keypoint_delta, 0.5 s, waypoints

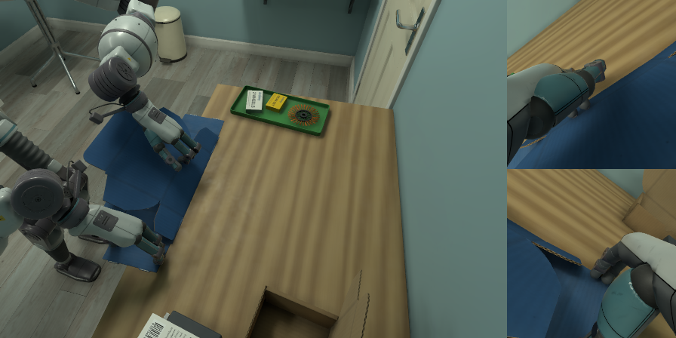R -280 707 324, 1 100 0, 97 -1 -25, 101, tips 20 -4 153, 30 117 154, 6 119 153. L -238 680 590, -4 100 2, -96 -4 26, 0, tips 83 -118 98, 33 -101 130, 7 -103 133. Base. Camera 1529, 0 78 63, 100 0 0

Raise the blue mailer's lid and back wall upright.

R499517499503499500494499502t502503500i500500500m500499501 L500523500492499503492501503t500500501i500500500m500496509 B500500500
